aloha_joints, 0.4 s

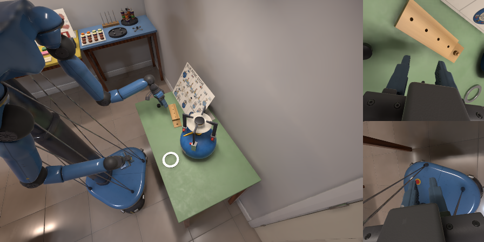R joints -17 -32 106 27 -58 -16, 253 -71 7, 18 47 -87, 41 -84 -36, 21. L joints 24 1 98 20 -86 13, 491 315 99, 34 -22 -91, 52 -77 38, 46. Torso joints 705. Base. Camera 607 -552 1046, 0 59 -80, 100 -6 -4
[0.417, 0.025, 1.711, 0.348, -1.500, 0.225, 0.49, -0.300, -0.550, 1.852, 0.479, -1.009, -0.286, 0.23, 0.705, 0.000, 0.000, 0.000]

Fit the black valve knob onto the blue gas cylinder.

[0.468, 0.092, 1.609, 0.058, -1.673, -0.072, 0.49, -0.301, -0.550, 1.852, 0.479, -1.010, -0.285, 0.23, 0.705, 0.000, 0.000, 0.000]
